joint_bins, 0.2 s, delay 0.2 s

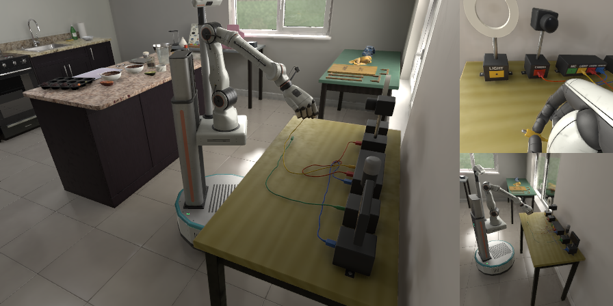R joints 29 -16 136 -3 20 29, 512 -199 79, 34 22 -91, 54 -84 0, 0, tips 25 51 155, 27 77 157, 9 64 89, -15 61 79, -31 59 72. Torso joints 395. Base. Camera 221 -1641 681, -8 87 -49, 100 7 -4

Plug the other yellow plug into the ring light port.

115 135 123 70 138 199 0 128 128 128 128 128 128 128 128 128 128 128 128 128 128 128 128 128 128 128
